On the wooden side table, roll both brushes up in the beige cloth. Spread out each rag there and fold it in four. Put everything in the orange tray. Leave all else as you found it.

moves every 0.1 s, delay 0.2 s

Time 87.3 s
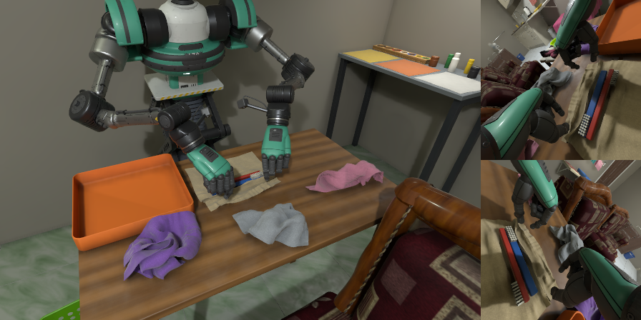C535 R484628396499600500590501456021t515522624i515572625m506544574r490540566l478540559e390596446 L517628415500600500520500598009t515471624i515436625m507457574r490460566l479461560e551588519

R501498499500485500500t500497500i500502500 L501499500500512500500t500506500i500493500
R502499499500485500500i500502500 L501499500500512500500t500501500i500498500
R502500500500485500500t500498500 L500500500500512500500t500506500i500494500
R502501500500485500500t500498500i500502500 L501501499500513500500t501502500i500498500
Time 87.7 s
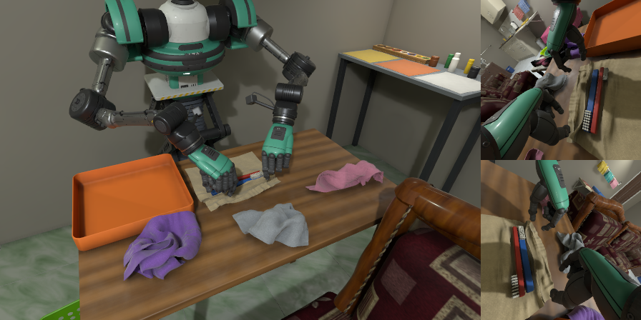C535 R485627396500600500597500477026t515519624i515575625m506544574r490540566l478540559e392594445 L518627415500600500537500593016t515475624i515431625m507457574r490460566l479461560e551586518

R501502500500485500500 L501501499500513500500t501505500i500495500
R501502499500484500500t501498500i500502500 L501501499499513500500t500502500i500498500
R501503499500484500500 L500502500500513501500t500505500i500496500
R502502500500484500500t500497500i500502500 L500503500500513501500t500502500i500498500
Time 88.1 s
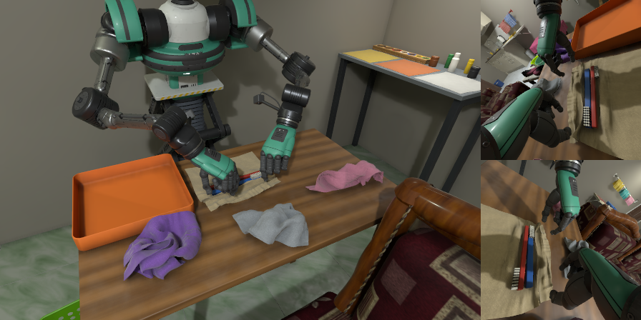C535 R485628396500600500600500498028t515517624i515577625m506544574r490540566l478540559e396592443 L519627415500600500553500585022t515479624i515427625m507457574r490460566l479461560e550586516

R502503500500485501500t500498500 L501503499500512500500t500504500i500496500
R501503500500486501500t500498500i500502500 L501503499500512500500t500502500i500498500
R501503500500486500500 L500503499500511500500t500504500i500497500
R501503499500487500500t500498500i500502500 L501503500500510500500
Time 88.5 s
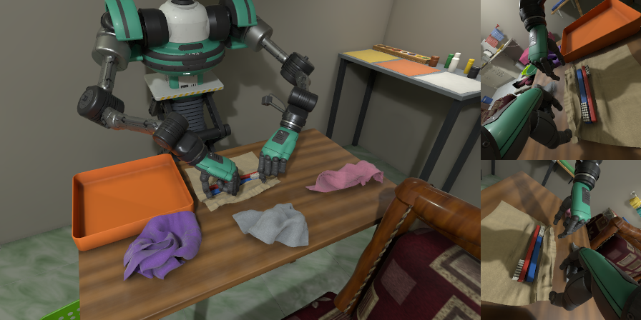C535 R486629395500600500598500520032t515514624i515579625m506544574r490540566l478540559e401590442 L519629414500600500567500574027t515482624i515423625m507457574r490460566l479461560e548585513

R501503500500488500500i500502500 L500502500500509500500t500504500i500497500
R500504500500490500500t500498500i500502500 L501502500500509500500t500502500
R500503500500491500500t500498500 L500503500500508500500t500504500i500496500
R500503500500493501500i500501500 L500503500500506500500
